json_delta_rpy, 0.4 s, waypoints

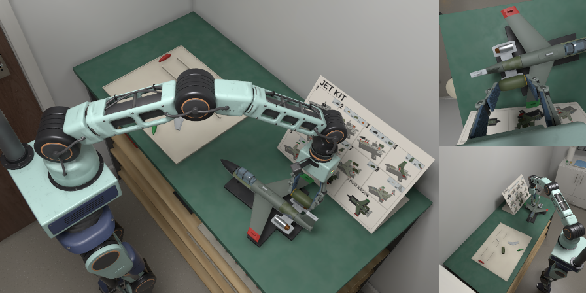R 526 -411 114, -14 -2 -99, -15 99 0, 67. Base. Camera -74 -754 1203, 38 47 -80, 78 -62 0

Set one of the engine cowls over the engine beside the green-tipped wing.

{"arm": {"position": {"x": -0.2, "y": -0.1, "z": -4.1}, "rotation": {"roll": -0.1, "pitch": -0.2, "yaw": 0.0}, "grip": 0.47}}
